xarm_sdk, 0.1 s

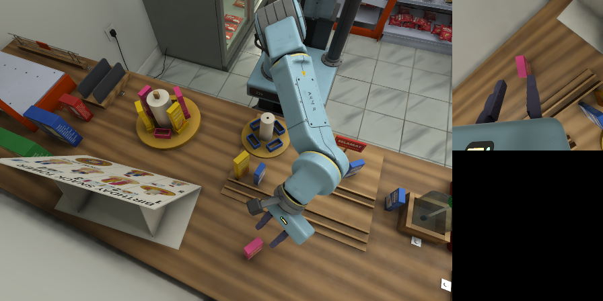R 754 155 1008, 57 -34 -75, -51 -86 0, 36. Base. Camera 888 171 1604, -42 -25 -87, -40 91 -7
arm.set_servo_cartesian([753.9, 155.5, 1007.6, -179.9, -41.6, -30.6])
arm.set_gripper_position(430)
base.move(0.0, 0.0, 0.0)

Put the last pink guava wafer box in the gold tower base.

arm.set_servo_cartesian([755.0, 155.1, 1005.9, -179.8, -41.6, -30.6])
